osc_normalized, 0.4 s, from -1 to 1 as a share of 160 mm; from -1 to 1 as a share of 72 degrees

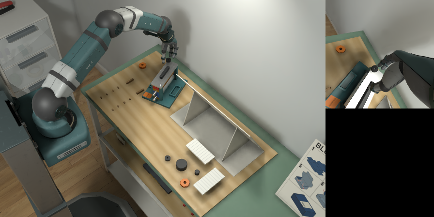R 680 212 174, -26 -16 -95, 87 39 -31, 60, tips 15 9 125, 21 84 125, 4 84 125. Base. Camera -62 -895 1467, 33 52 -78, 83 -56 -2

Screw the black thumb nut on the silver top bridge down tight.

[-0.008, -0.028, 0.048, -0.121, 0.163, 0.341, -0.24, 0.000, 0.000, 0.000, 0.000, 0.000, 0.000, 0.000, 0.000, 0.000, 0.000, 0.000, 0.000]
